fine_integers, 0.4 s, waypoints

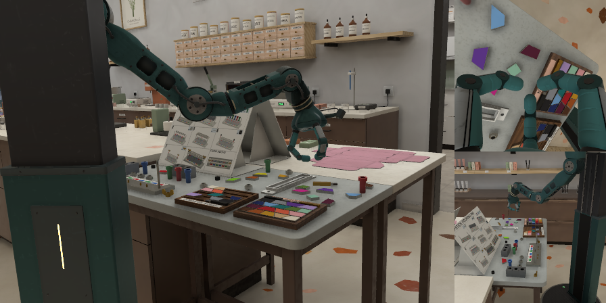R 213 -560 116, -28 -13 -95, -79 60 16, 22, tips 0 -20 136, 17 10 137, -17 10 137. Base. Camera -947 -469 362, 97 13 -18, 13 -99 -5
21253,-55963,11592,12827,-25181,-246,2241,0,-1981,13642,1695,978,13688,-1658,957,13651,0,0,0

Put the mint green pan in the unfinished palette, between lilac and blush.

21250,-55996,5626,12826,-25182,-233,2253,0,-2048,13716,1705,1011,13703,-1600,935,13593,-11,2,1
